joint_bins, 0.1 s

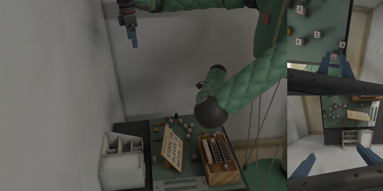R joints 85 38 -67 106 -89 110 -113, 746 -132 528, 0 0 -100, 0 100 0, 110. L joints 67 10 -114 123 42 -84 -75, 389 -151 66, 21 -7 -98, -31 -95 0, 25. Torso joints 787. Camera 904 1076 961, -12 -85 -51, -97 21 -13

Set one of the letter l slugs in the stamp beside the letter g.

128 128 128 128 128 128 128 255 127 128 127 127 127 129 128 58 128
